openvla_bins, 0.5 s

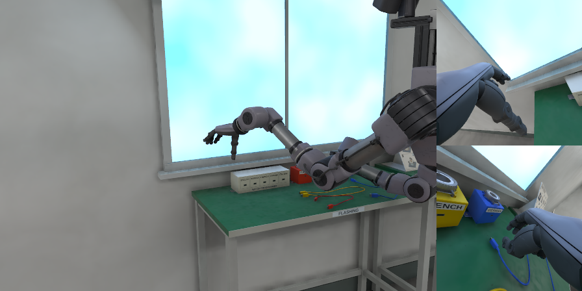R 628 127 1747, 21 87 44, 55 -48 69, 26, tips 24 50 118, 24 91 126, 5 90 125, -11 33 67, -26 31 62. L 19 13 1486, -24 84 48, 65 51 -57, 96, tips 15 12 123, 26 -105 124, 5 -106 125, -16 -106 122, -40 -102 103. Base. Camera 555, -4 -98 -21

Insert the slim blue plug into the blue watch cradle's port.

130 125 126 128 128 128 87 126 117 133 128 131 128 128 118 126 128 128 128 128 128 128 128 128 128 128 128 128 255 128 128 128 128 128 128 128 128 128 128 128 128 128 128 128 128 128 128
